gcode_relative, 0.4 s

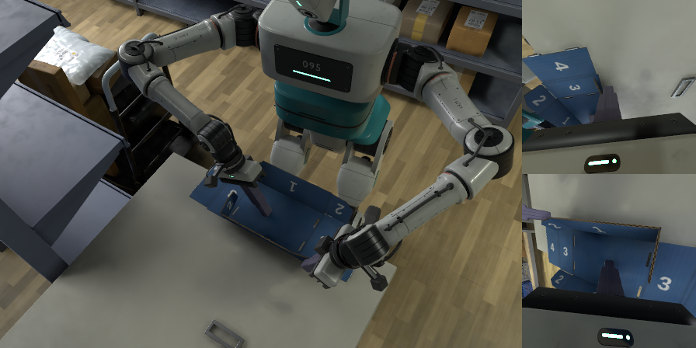R 430 -8 857, 6 47 -88, -12 -87 -47, 0. L 539 159 888, -5 -47 -88, 99 -12 1, 0. Base. Camera 946 321 1879, -49 -31 -81, -44 89 -8

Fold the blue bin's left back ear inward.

T1 G91 G1 X0.0 Y0.0 Z0.0 A0.0 B0.0 C0.0 S0.1
T2 G91 G1 X-60.8 Y-39.2 Z4.3 A0.1 B0.1 C0.2 S0.3
